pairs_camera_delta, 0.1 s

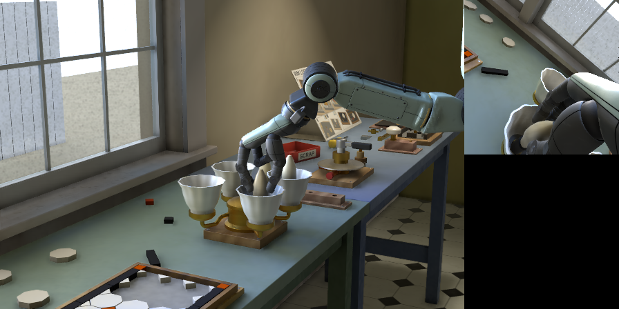R 64 66 1539, 0 97 23, -90 -10 42, 24, tips 20 35 148, 31 77 150, 8 78 150, -13 52 67. Base. Camera 1377, 0 -97 -23

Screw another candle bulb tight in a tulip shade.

position x=+1 y=+0 z=+1 rotation rx=+0.3 ry=+14.2 rz=+3.0 grip=-15 thumb thumb_x=+1 thumb_y=+18 thumb_z=-5 index index_x=-1 index_y=-9 index_z=-3 middle middle_x=+0 middle_y=-11 middle_z=-4 ring ring_x=+0 ring_y=+0 ring_z=+0 | base forward=+0 left=+0 turn_left=+0.0
